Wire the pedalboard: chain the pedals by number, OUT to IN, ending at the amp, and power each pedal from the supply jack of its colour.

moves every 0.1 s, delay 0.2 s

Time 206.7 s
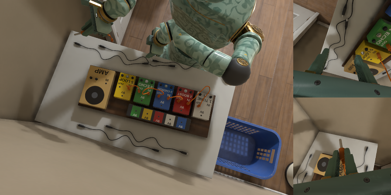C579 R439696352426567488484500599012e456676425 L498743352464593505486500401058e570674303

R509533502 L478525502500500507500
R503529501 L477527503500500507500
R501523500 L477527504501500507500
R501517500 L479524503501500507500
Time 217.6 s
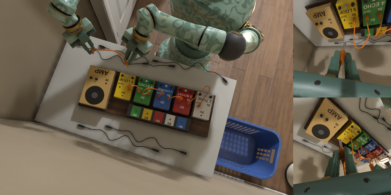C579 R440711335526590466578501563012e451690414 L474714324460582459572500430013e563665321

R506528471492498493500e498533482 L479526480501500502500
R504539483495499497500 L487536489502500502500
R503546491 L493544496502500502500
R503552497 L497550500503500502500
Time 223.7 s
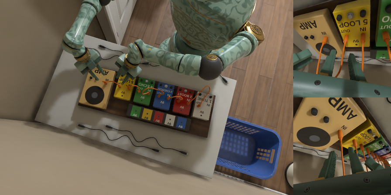C579 R440745324535584459575501566028e447716412 L466745318459585468571509431028e555682312

R503458504506498505500 L515459497504510495500
R506470504506498505500 L522470494504515494500
R509484503506497506500 L530484490504521493500
R511493503505497506500 L535494487503525493500e531506470
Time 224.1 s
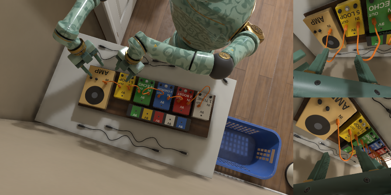C579 R441727326530590467574500567058e451702406 L473726317462590479561508421058e563676308

R512497504505497505500 L538498485503527492500
R512498505506496505500 L539499486502527491500
R512499504506496506500 L539500486501528490500
R512499504505496506500 L538500485500528490500
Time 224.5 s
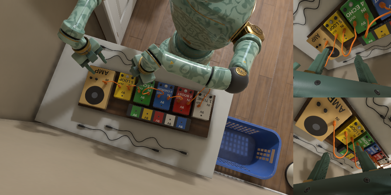C579 R446725327524594477570500571058e453698405 L489724310468595497527506404058e576680295

R513499505505496506500 L539500485499527490500
R512499505505497506500 L539500485498527490500
R512499504505497505500 L538500485498527490500
R512499504505496505500 L538501485497527490500
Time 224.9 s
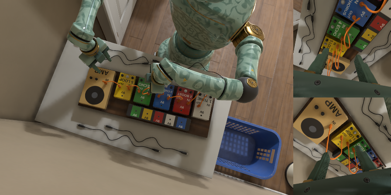C579 R451724329516598485567501575058e454695404 L505724303482598506486504401058e585684289

R512499505505496506500 L538500485495527491500
R512498505505496506500 L538499485494528492500
R513498505505496506500 L538499485494527492500
R513499504504497506500 L538500485493527492500
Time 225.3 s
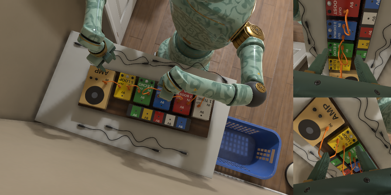C579 R456724330508599494562500579058e456692402 L522723297496600505447502415058e593685286

R512499504504497507500 L538500485492527493500
R512498504505496507500 L537500485492527494500e528501497
R512498504505496506500 L537500484491527495500e532495501
R511499504504497506500 L535499485491525496500e533496502
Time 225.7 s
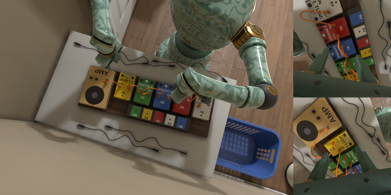C579 R461723332498600501558500582058e459688400 L538723290505600493418500443058e604686284

R507499503 L521499492495515497500
R503499502501499501500 L507500498
hold
hold
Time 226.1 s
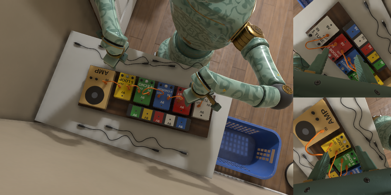C579 R464723333492600505555500584058e460686399 L547723285506599484407500464058e613685284

B499500501
B495500510
B488501526
B481501543
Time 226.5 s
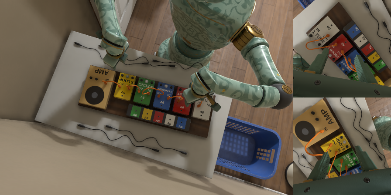C579 R465723332493600505554500584058e461686399 L549723285507599484407500463058e615685285

B475501555
B472500561
B472500559
B476500551
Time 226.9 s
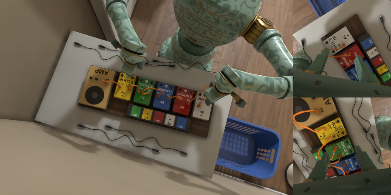C579 R488723322492600504540500592058e473686387 L577723289509599486414500449058e642685298

B482501539
B490501522
hold
hold
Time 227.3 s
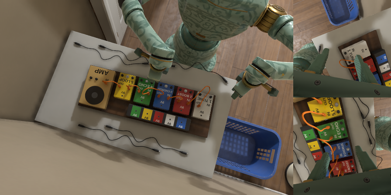C579 R506723317491600503529500596058e483686380 L599723295510599486421500439058e661685312

hold
hold
hold
hold
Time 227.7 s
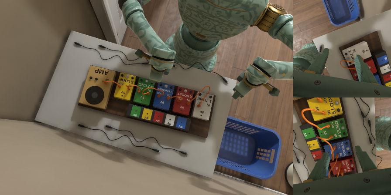C579 R505723317492600503529500596058e482686380 L598723295511599487421500439058e661685312

hold
R504511516501500503500 L505522515491500493500
R508522531502500506500 L509545529482500485500
R509526537502500508500 L510552535478500483500
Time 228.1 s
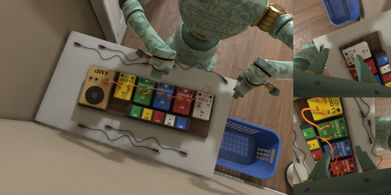C579 R506725319490599503529500596058e481686381 L599727297515597481421500439058e661685312

R509526536502501508500 L509552534479500483500
R509526535502501507500 L509553533480500484500e439490494
R508525535503500506500 L509553533480500484500e418495496
R507522530503500506500 L508550529483500486500e410508501
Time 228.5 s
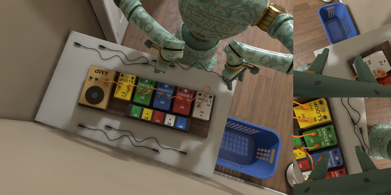C579 R510737334478597506530501596058e476686386 L603751312537579451420500439058e644682310

R506518524502500505500 L506549524486500489500e413525505
R506511516501500503500 L504549516491500494500
R503506510 L502545510495500497500
R502502505501500501500 L501526505
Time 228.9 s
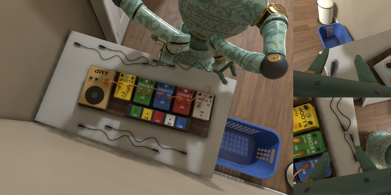C579 R513744345471595509529500596058e475687387 L606773322549559435420500440058e607691312

L500508502
L501500501501500500500
hold
L500500501500500500464
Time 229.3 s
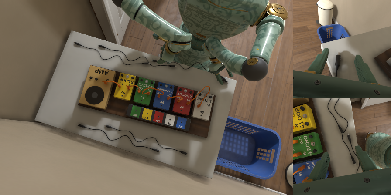C579 R514745346470595509529500596058e475686387 L607779323549557435420500440058e602697313

L500502501
L502504501
L503504502
L502504502
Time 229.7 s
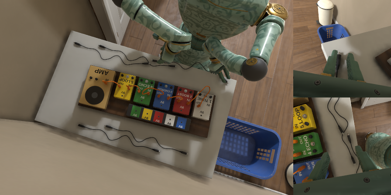C579 R513745346470595509529500596058e475686387 L607780323549557435420500440022e601698313

L502505502
L502505501
L501505500
L500505500
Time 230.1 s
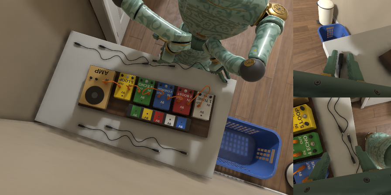C579 R513745346470595509529500596058e475686387 L608783324550557435420500440022e600700313

L500505501e500507498
L500505501e501507497
L500505500
L500500500
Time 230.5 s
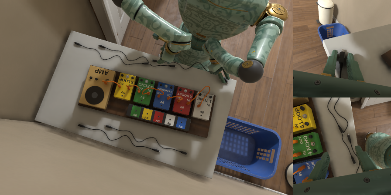C579 R513745346470595509529500596058e475686387 L608785324550557435420500440022e600703312

hold
hold
hold
hold
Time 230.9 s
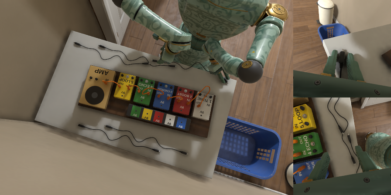C579 R513745346470595509529500596058e475686387 L608785324550557434420500440022e600703312

hold
L500500500500500500478
hold
hold
hold
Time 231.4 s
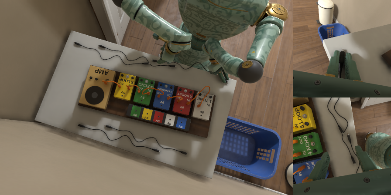C579 R513745346470595509529500596058e475686387 L608785324550557434420500440010e600703312

R500501501500500501500 L500499500501500502500
R499507503501500506500 L499495500507501506500
R497513506503500511500 L497490500512500509500
R497516507504500513500 L497489500514500511500
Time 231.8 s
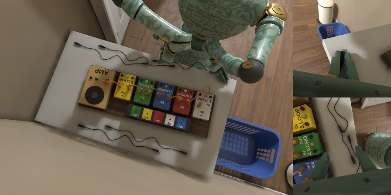C579 R513747346467594510529500596058e476686386 L607784324547562437420500440010e605702310

R497517507504500513500 L497489500515500512500
R497517507504500513500 L496489500515500512500
R497518508504500514500 L496490500515500512500
R497519508504500514500 L496492500515500511500e556516497
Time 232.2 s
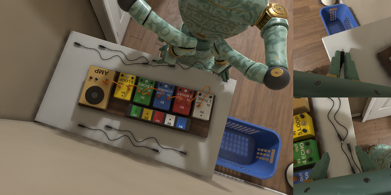C579 R512754349449585516529499596058e483685380 L605779324535582454420500440010e630700303

R497520508504500514500 L496494499515500511500
R497522508504500515500 L496496500515500512500
R497522508504500515500 L496496500514500511500
R497523507503500512500e522517482 L496497500511501509500
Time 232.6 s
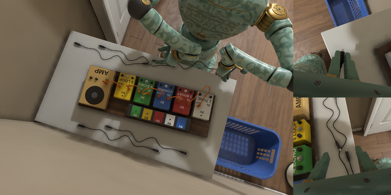C579 R510763353432570521529499596058e494686371 L604776324520595475420501440010e653707303

R498525506503500509500e516522484 L497498500508501508500
R498527504502500506500 L498499500505500505500
R500526502 L499499500503499502500
R500517501
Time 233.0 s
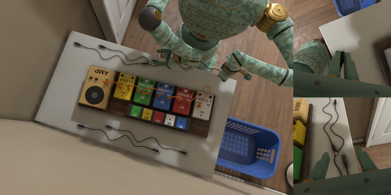C579 R509774355422558525530499596058e502695364 L602776324509599488420500440010e664712305

R500506500500500500500 L500499501
hold
hold
R500499501500500500465
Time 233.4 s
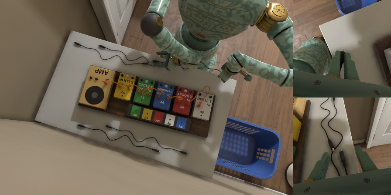C579 R509779355421557525530499596058e503699362 L602775324509599489420500440010e664712306

R499501501
R498503500
R497504500
R497505500
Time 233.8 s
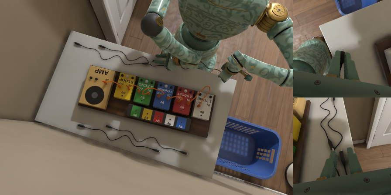C579 R509780355421557525530499596023e503699362 L602776324509599489420500440010e664712306

R497505500
R497504499
R498504500
R499504500
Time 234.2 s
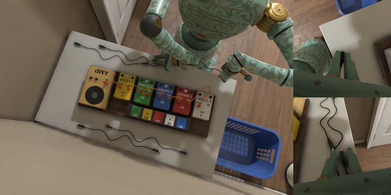C579 R507782355421557525530499596023e502701362 L602776324509599489420500440010e664712306

R500505500
R500505501
R500505501
R500505500
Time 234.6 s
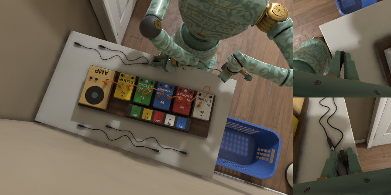C579 R507784355421557525530499596023e502703361 L602776324509599489420500440010e664712306

R500500501
hold
R500500500
hold
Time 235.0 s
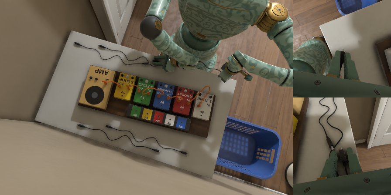C579 R507784355421556525529500596023e502703361 L602776324509599489420500440010e664712306

hold
hold
R500500500500500499477
hold
hold
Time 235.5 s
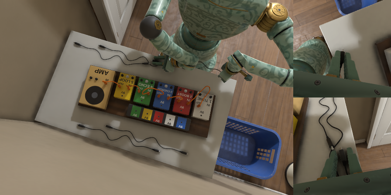C579 R507784355422557525530499596014e502703361 L602776324509599489420500440010e664712306

hold
R500495500499500498500 L499496500501500501500
R500473497496501489500 L495477500504498504500
R499449493493502479500 L490457499508496507500
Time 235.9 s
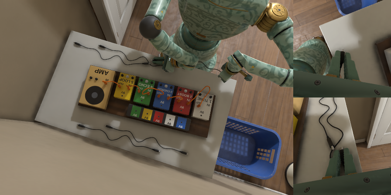C579 R507784354422558524530499596010e501703362 L602775324508599489420500440010e665712306

R498439492492503474500e444465547 L486448500510495509500
R498439490492503473500 L484449499511495509500
R498444486492503473500 L479454497511495510500
R498449482491504474500 L474458495511494510500
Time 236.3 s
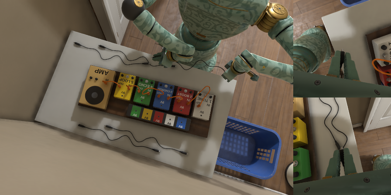C579 R506760351449584518533500594010e480688381 L596755323496600503425500434010e669703309

R497456478491504474500 L467463494510493511500
R497461474490504473500 L462467493510493511500
R497465472489504473500 L459470492509493511500
R497465471489505473500 L458471492509492512500
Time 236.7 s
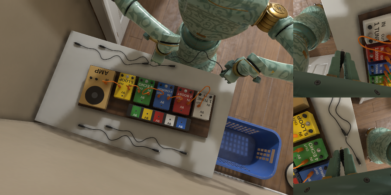C579 R505740341487599506538499592010e468688395 L583738320480596518432500427010e664699308

R497465472488505473500 L458471492508492513500
R498465471488504473500 L458471491508492513500
R497465471487504474500 L458471492508492512500
R497467473488505476500 L461473492507493512500
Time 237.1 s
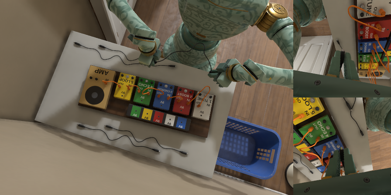C579 R504725329527596488544499590010e463694400 L564725316462588527441499419010e654698305

R498480484492503485500 L476483495504495508500
R500493495
hold
L501500501
